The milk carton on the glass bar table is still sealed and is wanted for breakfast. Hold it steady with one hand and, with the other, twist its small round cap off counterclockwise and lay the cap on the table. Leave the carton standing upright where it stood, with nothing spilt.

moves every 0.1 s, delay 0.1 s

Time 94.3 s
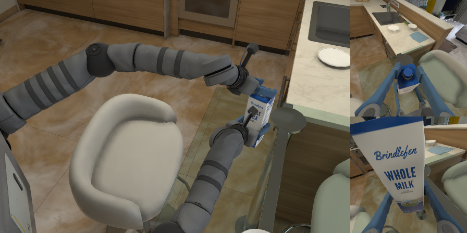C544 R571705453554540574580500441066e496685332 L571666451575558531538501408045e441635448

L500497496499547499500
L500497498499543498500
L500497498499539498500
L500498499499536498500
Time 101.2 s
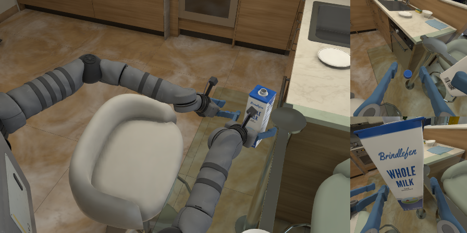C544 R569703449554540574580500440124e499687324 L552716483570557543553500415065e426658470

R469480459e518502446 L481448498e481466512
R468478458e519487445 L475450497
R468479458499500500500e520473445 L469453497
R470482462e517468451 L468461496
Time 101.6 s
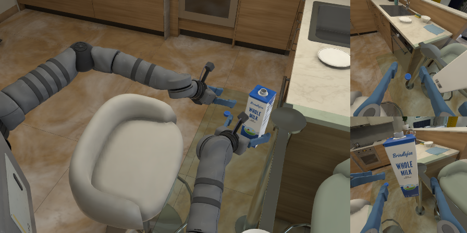C544 R557695433555540573580500440124e505686305 L544698482570557543553500415065e418647474

R476487469e513470461 L472470497
R484492479e508478474 L480481498
R492496488
hold
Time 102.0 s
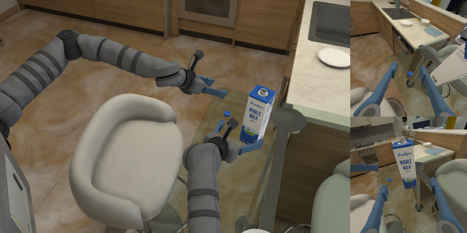C544 R551692425555540573580500440124e508678295 L536690481570557543553500415065e411642477

L499500500
hold
hold
hold
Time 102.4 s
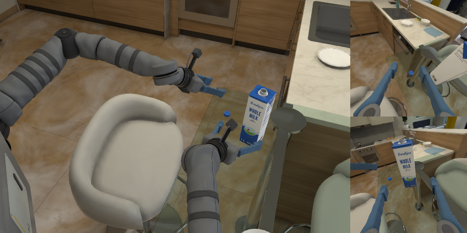C544 R551691425555541573580500440124e509678295 L536689481570557543553500415065e411642477

hold
hold
hold
hold
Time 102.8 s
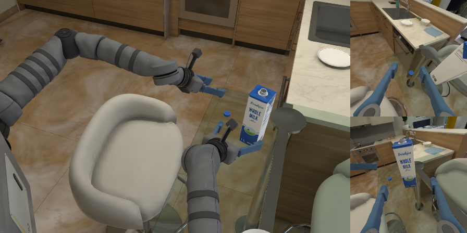C544 R551691425555541573580500440124e509678295 L536689481570557543553500415065e411642477

hold
hold
hold
hold
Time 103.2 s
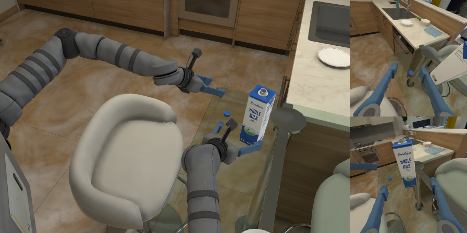C544 R551691425555541573580500440124e509677295 L536689481570557543553500415065e411642477

done
